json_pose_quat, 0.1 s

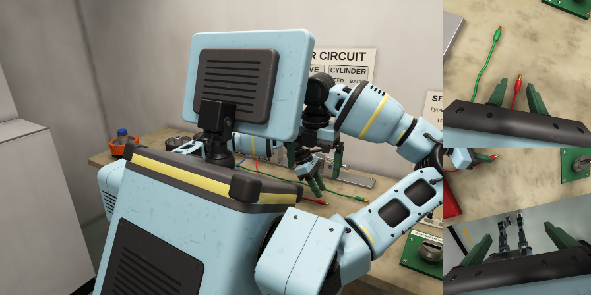R 339 -136 266, 0 0 -100, 0 -100 0, 110. L 575 -77 51, 5 -50 -87, -99 -10 1, 40. Base. Camera -347 -403 647, 71 59 -40, 61 -79 -7
{"right": {"position": [0.339, -0.136, 0.266], "rotation": [0.000, -1.000, 0.000, 0.000], "gripper": 0.110}, "left": {"position": [0.575, -0.077, 0.051], "rotation": [0.176, 0.717, -0.647, 0.191], "gripper": 0.040}, "base": [0.000, 0.000, 0.000]}

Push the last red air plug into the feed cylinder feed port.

{"right": {"position": [0.339, -0.136, 0.265]}, "left": {"position": [0.574, -0.077, 0.044], "rotation": [0.177, 0.714, -0.650, 0.190]}}
